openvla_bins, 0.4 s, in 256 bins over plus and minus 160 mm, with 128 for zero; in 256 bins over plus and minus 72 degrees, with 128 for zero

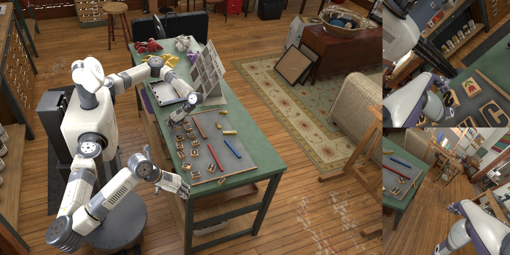R -77 255 1136, -3 71 70, 100 -3 7, 96, tips 15 -12 123, 21 106 124, 4 106 125, -13 107 122, -28 104 102. L -88 -14 1707, -3 71 70, 97 -16 21, 37, tips 15 -21 124, 24 -73 125, 7 -73 125, -10 -41 58, -22 -41 52. Base. Camera 1249, 3 -71 -70

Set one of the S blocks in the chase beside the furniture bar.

128 128 128 128 128 128 255 128 128 128 128 128 128 128 128 128 128 128 128 128 128 128 141 88 147 127 162 164 60 128 128 128 128 128 128 128 128 128 128 127 127 128 127 127 128 128 128
